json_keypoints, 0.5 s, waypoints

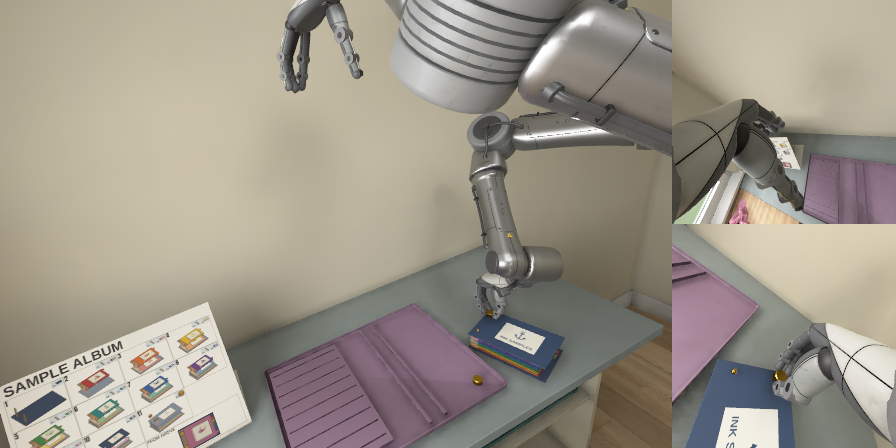R 460 -173 63, 3 -3 -100, 75 -66 4, 14, tips 16 35 134, 25 66 135, 6 65 135, -11 47 60. L 691 75 706, 0 0 -100, -100 0 0, 104, tips 9 10 133, 25 -112 135, 6 -113 135, -11 -113 131. Base. Camera 379 609 690, 51 -77 -38, -86 -48 -18
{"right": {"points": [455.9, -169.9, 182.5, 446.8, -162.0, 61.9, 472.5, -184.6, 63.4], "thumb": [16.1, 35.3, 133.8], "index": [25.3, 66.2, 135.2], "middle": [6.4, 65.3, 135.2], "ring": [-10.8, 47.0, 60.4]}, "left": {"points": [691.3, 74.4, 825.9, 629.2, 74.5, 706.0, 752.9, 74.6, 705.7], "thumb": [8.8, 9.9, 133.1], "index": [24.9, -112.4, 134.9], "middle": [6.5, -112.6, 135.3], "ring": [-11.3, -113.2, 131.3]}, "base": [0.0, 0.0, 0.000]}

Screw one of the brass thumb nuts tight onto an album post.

{"right": {"points": [461.5, -167.4, 182.6, 461.5, -162.5, 62.3, 460.8, -182.4, 63.2], "thumb": [15.1, 53.5, 127.7], "index": [24.5, 56.9, 131.7], "middle": [6.5, 56.2, 131.0], "ring": [-10.8, 46.2, 60.7]}, "left": {"points": [691.3, 74.8, 825.8, 629.3, 74.9, 705.9, 753.0, 74.9, 705.7]}}
